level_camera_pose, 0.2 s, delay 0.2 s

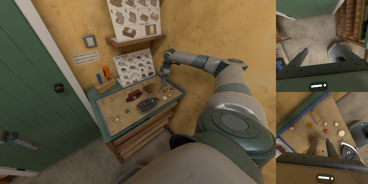R 221 526 646, -1 100 -1, -16 -1 -99, 35. L -534 479 89, 0 100 0, 83 0 56, 128. Base. Head -34 44. Camera 622, 0 70 71, 100 0 0
R555631411499600499484499401035 L367620272500600500583500556128 B500500500 E500500

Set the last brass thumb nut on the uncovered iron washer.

R569637428500600500456500410035
